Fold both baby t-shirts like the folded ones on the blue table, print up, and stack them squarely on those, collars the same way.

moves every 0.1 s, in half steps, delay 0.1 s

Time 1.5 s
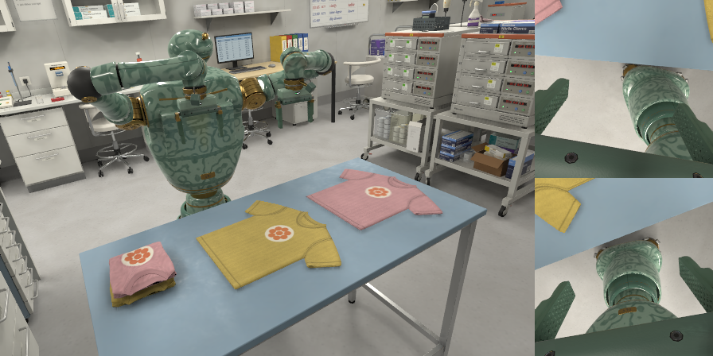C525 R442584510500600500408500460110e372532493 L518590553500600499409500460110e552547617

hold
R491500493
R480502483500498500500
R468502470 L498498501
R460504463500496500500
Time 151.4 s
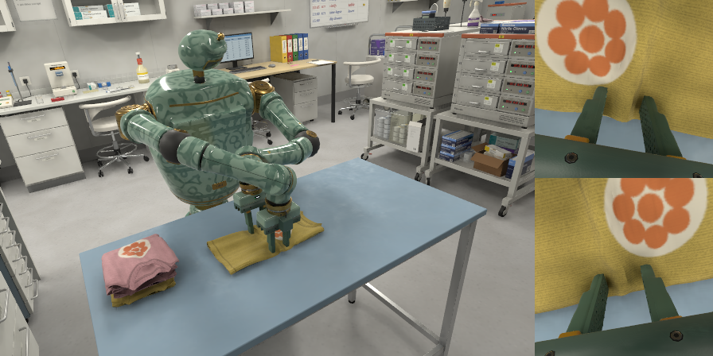C525 R497647448495600507585500553036e434573468 L481645471504600492415499447036e525601531

R498506501500498500490 L500506500502500499490
R498506501500500500500
hold
R500506500500500500490 L503504501500500500491
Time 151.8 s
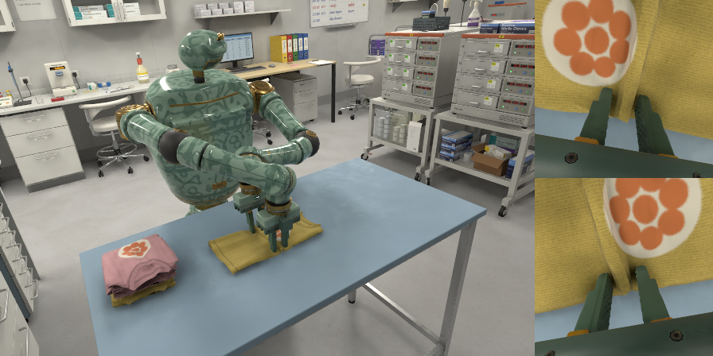C525 R497647448496600507585500553026e433573468 L481645471505600492415500447026e525601530

R500504500500500500490
L501506502
R498506501 L500506500
R498506501501500502493 L500506500500500500491
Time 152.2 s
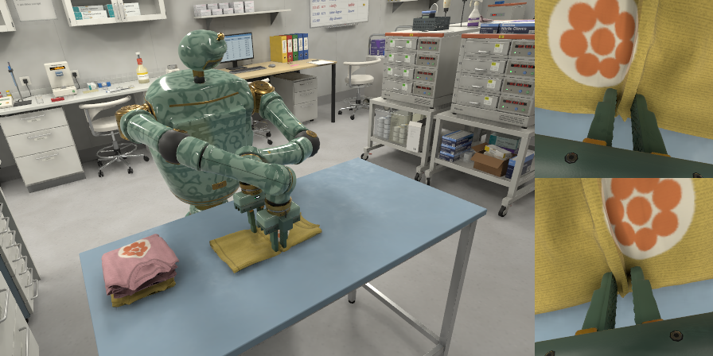C525 R497647448496600507585499553016e433573468 L481645471504600492415500447017e525601531

hold
hold
hold
R500506500500500500495
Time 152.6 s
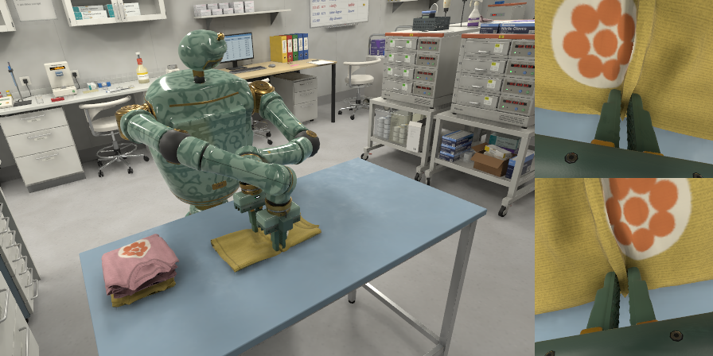C525 R497647448495600508585500553011e434573468 L481645471504600492415499447009e525601531

R500506500500500500495
hold
R498506501 L501504502
hold
L500506500
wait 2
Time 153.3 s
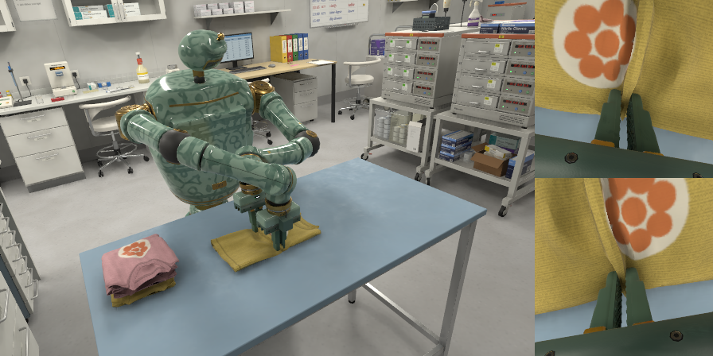C525 R497647448496600508585500553007e433573468 L481645471504600492415499447009e525601531

hold
L501506502
hold
hold
hold
hold
R498508501
R498506501
hold
hold
hold
hold
hold
hold
hold
hold
hold
hold
hold
hold
hold
hold
hold
hold
hold
hold
hold
R498508501
hold
R498506501
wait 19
R498498501 L500500500502498499500
R498490501 L500494500504498498500
R500484500 L501488502
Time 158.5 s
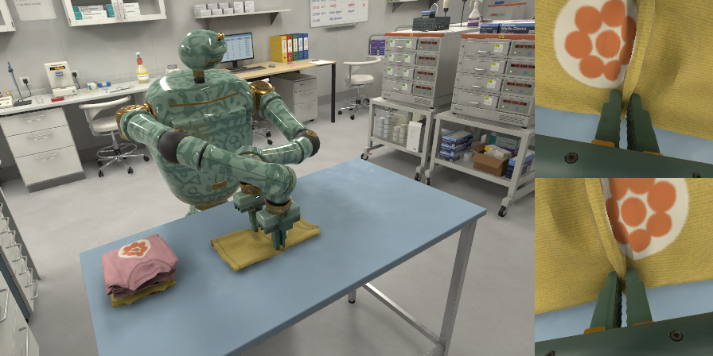C525 R497646449496600508585500553007e433573468 L481645471505600493415500447008e525601530

R500480500 L501482502
R499478503 L501478502
R499476503 L500476500
R498476501 L498476501
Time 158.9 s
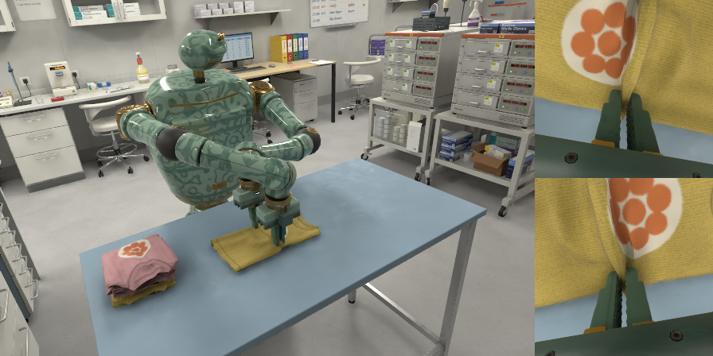C525 R497642449496600508585500553007e433570467 L482641471505600493416501446008e526598529

R501474502 L498474501
R501472502 L498474501
R499472503 L500472500
R499472503 L499470503
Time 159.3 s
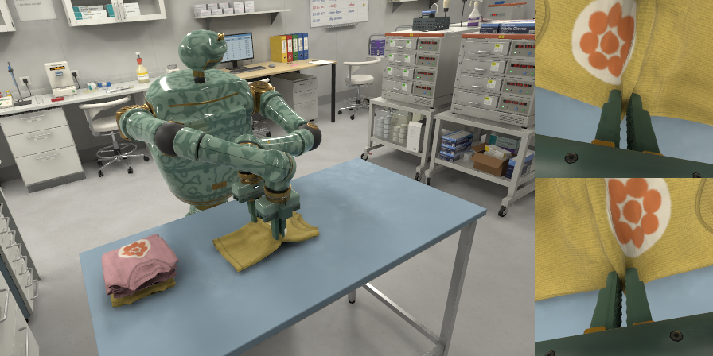C525 R497637448496600508585500553007e432567467 L481636471505600493416501446008e527594528

R498470501 L499470503
R498468501 L498468501
R499466503 L500466500e500482496
R499464503 L498464501
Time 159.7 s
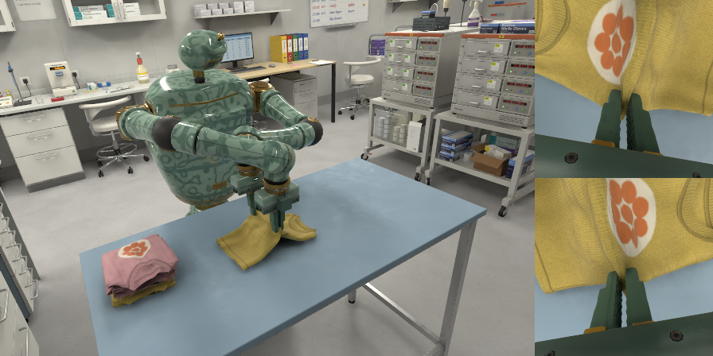C525 R497631449496600508585500553007e431563467 L481630471505600493416501446008e527589527

R499462503 L499462503
R498458501499502503500 L499460503500502500500
R498456501 L501458502
R496456502500504500500 L502456504500504500500
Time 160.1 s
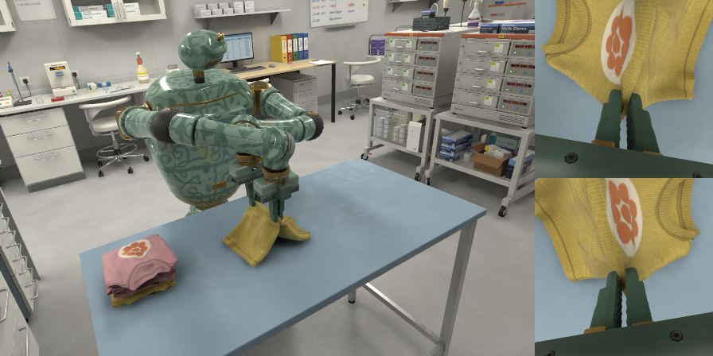C525 R497624449495600507585500553007e431559468 L481623471505600493415501447008e528583526

R496454502 L502454504500504500500
R496454502500504500500 L499454503500504500500
R497454503500506500500 L501454502500504500500e499470498
R496456502500508500500 L502456504500506500500e499474498
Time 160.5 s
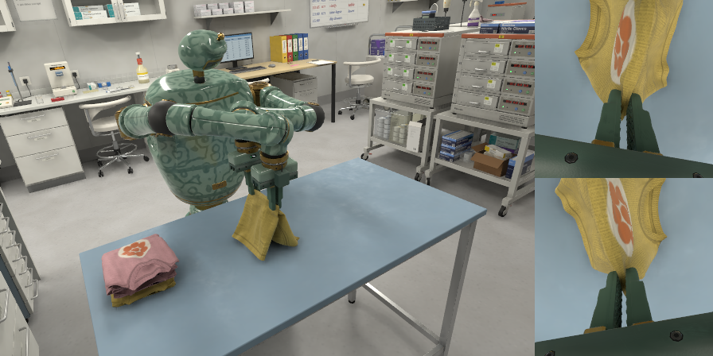C525 R496613449495600507586500550007e430553468 L481612471505600493414501449008e529576526

R494458502500508500500 L500458504500508500500
R494462501500508500500 L502462504500508500500
R494464502500508500500 L502462506500508500500
R494464501500512500500 L505464507500512500500
